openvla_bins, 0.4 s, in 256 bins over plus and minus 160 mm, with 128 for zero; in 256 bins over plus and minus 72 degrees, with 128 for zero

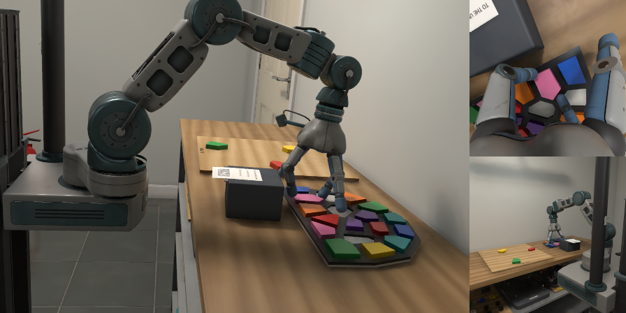R 161 75 1018, -22 96 20, 88 11 46, 60, tips 0 -39 158, 114 0 147, 0 40 158, -114 0 146. Base. Camera 359, 9 -96 -26

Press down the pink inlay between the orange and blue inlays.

129 124 127 128 129 128 100 128 127 128 129 128 127 128 128 128 126 128 127 128 128 128
